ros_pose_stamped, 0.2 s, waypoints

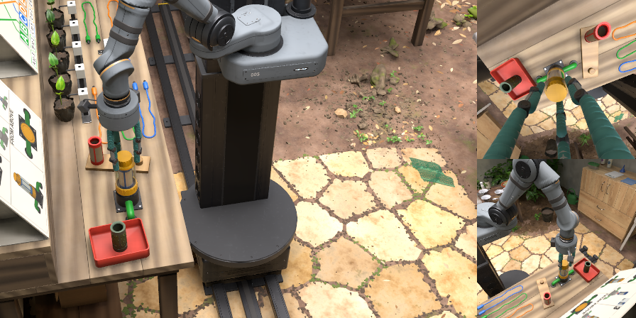R 298 -407 168, -1 1 -100, -95 -31 0, 52. Base. Camera 1630 -483 1494, -68 20 -71, 23 97 5
pose: {position: {x: 0.2978, y: -0.4066, z: 0.1675}, orientation: {x: -0.808, y: 0.589, z: 0.005, w: 0.001}}
gripper: {position: 0.0521}
base: {forward: 0.0000, left: 0.0000, turn_left: 0.000}

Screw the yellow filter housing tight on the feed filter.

pose: {position: {x: 0.2979, y: -0.4064, z: 0.1675}, orientation: {x: -0.808, y: 0.589, z: 0.006, w: -0.001}}
gripper: {position: 0.0138}
base: {forward: 0.0001, left: -0.0001, turn_left: 0.000}
